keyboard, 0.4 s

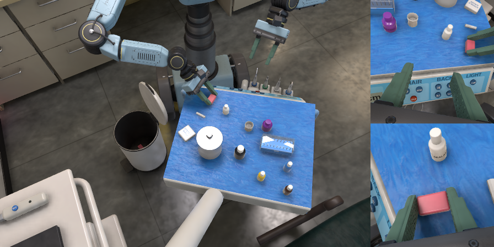R 23 977 634, 57 74 -35, -52 -1 -85, 39. L 202 848 708, -38 69 -61, -85 0 52, 51. Camera 1743, -7 88 47, 100 8 0

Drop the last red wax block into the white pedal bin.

R> r41 x6
